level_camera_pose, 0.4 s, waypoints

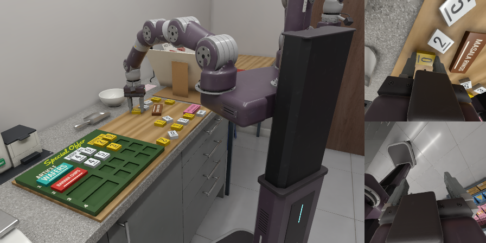R 608 270 1215, 0 100 0, 85 0 53, 94. L -235 550 1262, 1 100 0, 100 -1 -9, 45. Base. Camera 1493, -1 44 90, 100 2 0
R652568554500600500585500553094 L441638565501600500600499491045 B500500500

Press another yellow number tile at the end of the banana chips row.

R652567554 L441633565501600500600499492035
